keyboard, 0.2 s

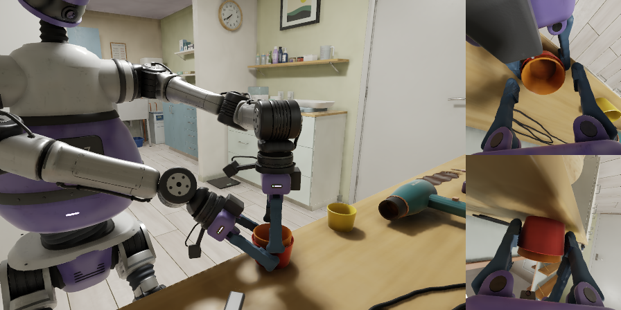R 65 308 482, 82 57 -5, 6 0 100, 75. L 74 272 482, 0 100 0, 6 0 100, 94. Camera 333, 0 25 97, 100 1 0

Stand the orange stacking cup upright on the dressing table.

R> x4 L> d1 x26
